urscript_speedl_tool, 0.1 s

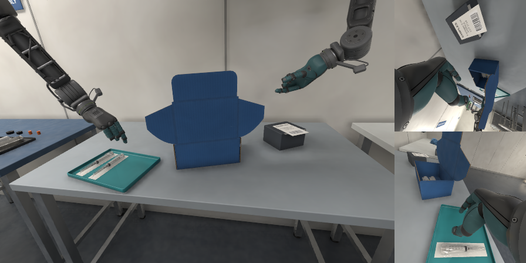R -301 259 614, 25 95 19, 77 -8 -64, 26, tips 15 18 125, 16 75 126, 6 44 74, -10 40 66. L 284 105 631, -96 17 -20, 4 -66 -75, 29, tips 15 -16 124, 15 -77 125, 6 -43 74, -10 -40 66. Base. Camera 366, -2 37 93, 100 6 0

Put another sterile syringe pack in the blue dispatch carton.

speedl(in_tool([-0.143, -0.097, 0.059, 0.27, 0.04, -0.64]), a=5) # right
rq_move(185) # right
set_thumb([0.000, 0.000, 0.000]) # right
set_index([0.000, 0.000, 0.000]) # right
set_middle([0.000, 0.000, 0.000]) # right
set_ring([0.000, 0.000, 0.000]) # right
speedl(in_tool([0.000, 0.000, 0.000, 0.00, 0.00, 0.00]), a=5) # left
rq_move(179) # left
set_thumb([0.000, 0.000, 0.000]) # left
set_index([0.000, 0.000, 0.000]) # left
set_middle([0.000, 0.000, 0.000]) # left
set_ring([0.000, 0.000, 0.000]) # left
set_base([0.000, 0.000, 0.00])
